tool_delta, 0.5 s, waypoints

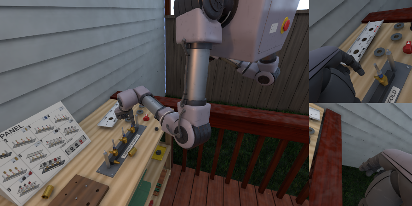R 313 400 1112, 0 100 -1, -64 1 77, 96, tips 15 -12 123, 26 105 124, 5 106 125, -16 106 122, -40 102 103. L -160 508 720, 12 99 10, 60 1 -80, 44, tips 15 -6 124, 24 -85 126, 5 -44 74, -11 -40 66, -27 -38 59. Base. Camera 686, -2 49 87, 100 4 0

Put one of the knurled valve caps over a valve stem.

R500500500500500500500t500500500 L438587560506526451491t500494500i500506500m500500500r500500501l500500500 B500500500
